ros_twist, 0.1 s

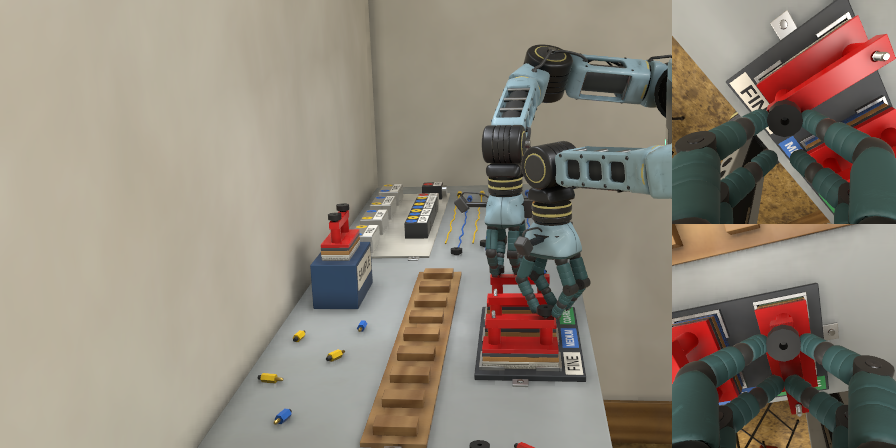R 414 104 103, 0 0 -100, -19 -98 0, 21, tips 18 -19 131, 19 18 131, -19 8 128, -19 -8 128. L 343 305 103, 0 0 -100, 82 -57 0, 21, tips 19 19 131, 19 -18 132, -19 -13 130, -19 13 130. Base. Camera 393 1740 596, 19 -95 -24, -98 -18 -6

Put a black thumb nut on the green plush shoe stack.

right_twist: {linear: {x: 0.025, y: 0.027, z: -0.004}, angular: {x: -0.01, y: -0.03, z: -2.11}}
right_gripper: {position: 0.006}
right_thumb: {thumb_x: -0.001, thumb_y: -0.011, thumb_z: 0.005}
right_index: {index_x: 0.000, index_y: 0.011, index_z: 0.005}
right_middle: {middle_x: 0.000, middle_y: 0.011, middle_z: 0.002}
right_ring: {ring_x: 0.000, ring_y: -0.011, ring_z: 0.002}
left_twist: {linear: {x: -0.015, y: 0.035, z: -0.001}, angular: {x: 0.01, y: 0.00, z: -2.18}}
left_gripper: {position: 0.006}
left_thumb: {thumb_x: 0.001, thumb_y: -0.024, thumb_z: -0.011}
left_index: {index_x: 0.000, index_y: 0.030, index_z: -0.018}
left_middle: {middle_x: 0.000, middle_y: 0.028, middle_z: -0.013}
left_ring: {ring_x: 0.000, ring_y: -0.030, ring_z: -0.011}
cmd_vel: {linear: {x: 0.000, y: 0.000}, angular: {z: 0.00}}
